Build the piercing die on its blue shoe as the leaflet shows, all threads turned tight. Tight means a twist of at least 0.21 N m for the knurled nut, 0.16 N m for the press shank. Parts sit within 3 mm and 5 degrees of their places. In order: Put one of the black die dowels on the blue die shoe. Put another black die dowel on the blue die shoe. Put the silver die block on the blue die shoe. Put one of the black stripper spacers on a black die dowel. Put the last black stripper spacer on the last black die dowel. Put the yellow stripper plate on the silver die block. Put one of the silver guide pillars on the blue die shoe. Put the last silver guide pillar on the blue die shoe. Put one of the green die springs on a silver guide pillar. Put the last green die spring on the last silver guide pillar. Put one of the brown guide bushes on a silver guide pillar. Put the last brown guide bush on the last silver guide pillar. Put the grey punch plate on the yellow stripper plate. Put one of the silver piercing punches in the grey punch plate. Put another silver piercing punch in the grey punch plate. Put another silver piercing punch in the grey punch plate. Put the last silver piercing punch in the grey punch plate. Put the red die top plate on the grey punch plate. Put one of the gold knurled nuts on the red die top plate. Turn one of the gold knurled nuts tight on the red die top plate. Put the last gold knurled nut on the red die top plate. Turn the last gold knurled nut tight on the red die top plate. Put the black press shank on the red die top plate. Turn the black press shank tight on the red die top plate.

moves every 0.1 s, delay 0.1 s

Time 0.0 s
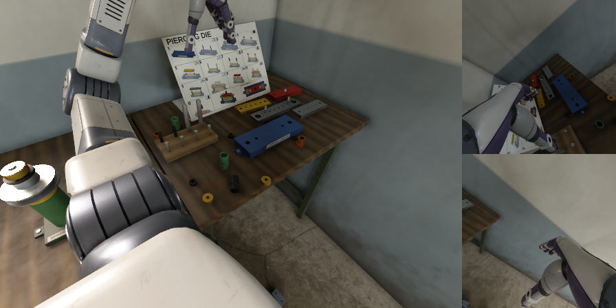C545 R607533313500600500581500558096t515488623i521606624m504606625r487607622l472604602e602513222 L487536378500600500419500442096t515512623i521394624m504394625r487393622l472396602e423554348 E555545

hold
R500499500 L500498500
R500495500e500495500 L500495500e500495500
R500488500e500488500 L500489500e500489500
R500482500e500481500 L500483500e500483500
R500477500e500478500 L500477500e500477500
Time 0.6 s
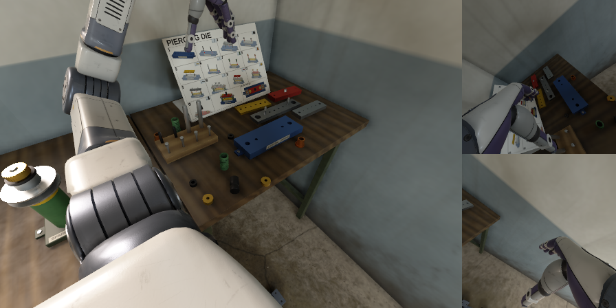C545 R607533313500600500581500558096t515488623i521606624m504606625r487607622l472604602e602513221 L487536378500600500419500442096t515512623i521394624m504394625r487393622l472396602e423554348 E555545

R500473500e499475501 L500472500e500472500
R500471500e498474501 L500471500e500471500
R500474500e499475500 L500474500e500474500
R500475500e499476500 L500475500e500475500
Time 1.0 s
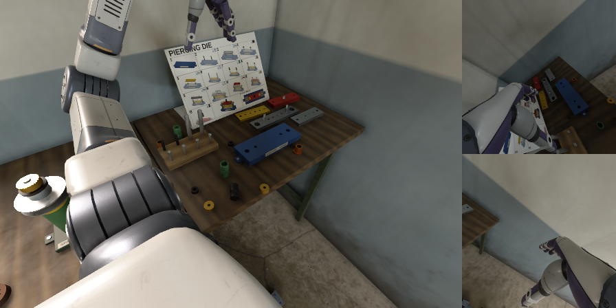C545 R607532313500600500581500558096t515488623i521606624m504606625r487607622l472604602e601513222 L487535378500600500419500442096t515512623i521394624m504394625r487393622l472396602e423553348 E555545

R500477500e500477500 L500477500e500477500
R500479500e500478500 L500479500e500479500
R500478500e500478500 L500478500e500479500
R500478500e500478500 L500478500e500478500
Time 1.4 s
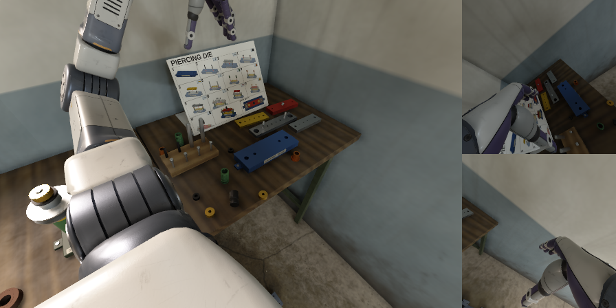C545 R607531313500600500581500558096t515488623i521606624m504606625r487607622l472604602e601512222 L487534378500600500419500442096t515512623i521394624m504394625r487393622l472396602e423553348 E555545

R500478500e500478500 L500478500e500478500
R500480500e501479500 L500480500e500480500
R500479500e501478500 L500478500e500478500
R500476500e500476500 L500475500e500475500
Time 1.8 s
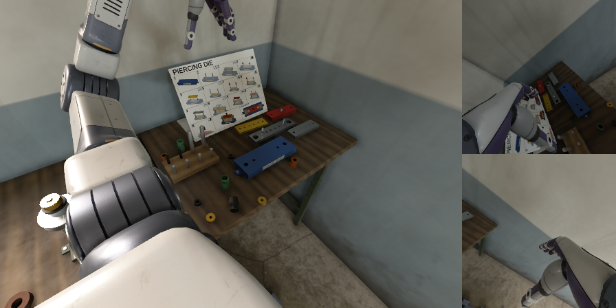C545 R607531313500600500581500558096t515488623i521606624m504606625r487607622l472604602e601512222 L487534378500600500419500442096t515512623i521394624m504394625r487393622l472396602e423553348 E555545

R500475500e499476500 L500476500e500475500
R500477500e500478500 L500478500e500478500
R500479500e501478500 L500479500e500479500
R500478500e501477500 L500477500e500477500
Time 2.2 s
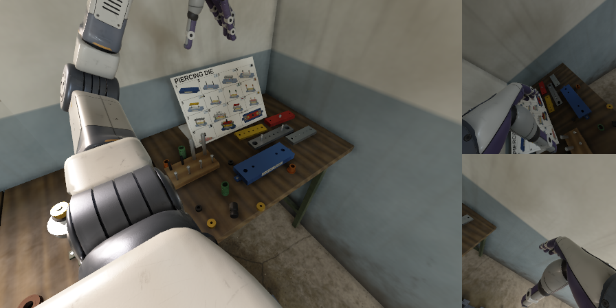C545 R607531313500600500581500558096t515488623i521606624m504606625r487607622l472604602e601512222 L487534378500600500419500442096t515512623i521394624m504394625r487393622l472396602e423553348 E555545

R500476500e500476500 L500476500e500476500
R500476500e500476500 L500477500e500477500
R500479500e501477499 L500479500e500480500
R500485500e502481499 L500485500e500485500
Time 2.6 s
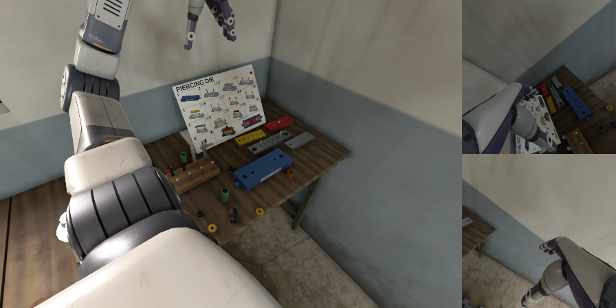C545 R607531313500600500581500558096t515488623i521606624m504606625r487607622l472604602e601513222 L487535378500600500419500442096t515512623i521394624m504394625r487393622l472396602e423553348 E555545

R500492500e502489499 L500491500
hold
hold
hold
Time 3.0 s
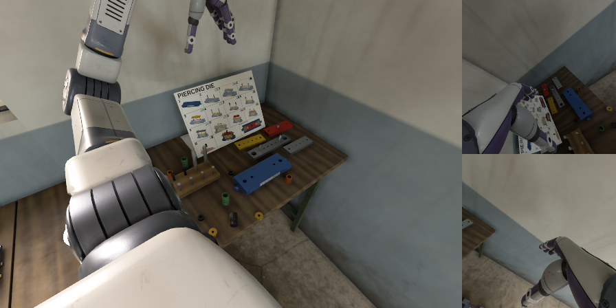C545 R607533313500600500581500558096t515488623i521606624m504606625r487607622l472604602e602513222 L487536378500600500419500442096t515512623i521394624m504394625r487393622l472396602e423555348 E555545

hold
hold
hold
B501500503
B502500510
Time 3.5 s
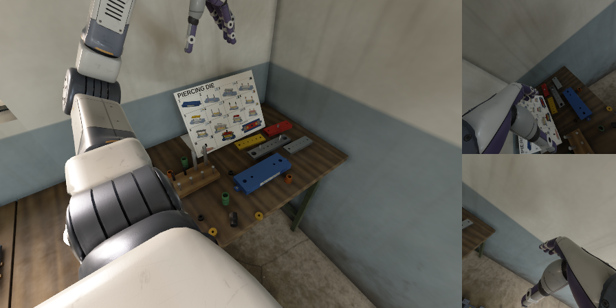C545 R607533313500600500581500558096t515488623i521606624m504606625r487607622l472604602e602513222 L487536378500600500419500442096t515512623i521394624m504394625r487393622l472396602e423554348 E555545

B503500518
B504500526
B505500534
B507500541
